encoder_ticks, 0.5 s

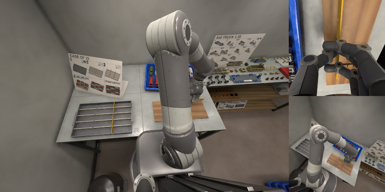R joints -23 35 -62 125 21 57 103, 401 -209 79, -12 0 -99, -99 0 12, 0, tips 0 -8 174, 30 -19 145, 0 14 177, -30 -20 145. Torso joints 695. Base. Head -5 57. Camera 10 151 771, 54 -4 -84, -8 -100 0
1786,2451,1348,3468,2286,2700,3215,0,0,-8,174,30,-19,145,0,14,177,-30,-20,145,695,0,0,2048,1996,2701

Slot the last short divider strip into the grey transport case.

1502,2358,1262,3562,2217,2680,3323,0,0,-1,170,30,-19,145,0,8,174,-30,-20,146,695,0,0,2048,1996,2701
